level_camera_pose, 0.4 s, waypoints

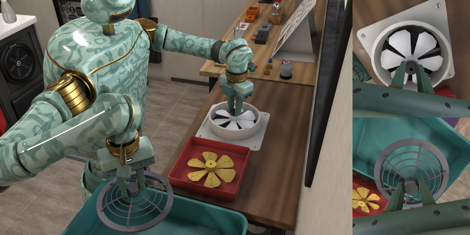R -138 562 512, 1 100 0, -93 0 -37, 31. L 156 644 918, -1 100 -1, 57 0 -82, 23. Base. Camera 714, -4 58 81, 100 7 0
R466640378501600500407500463031 L539661479499600499557500418023 B500500500

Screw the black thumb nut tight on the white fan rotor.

R466640378501600500407500463000 L539661479499600499557500418038
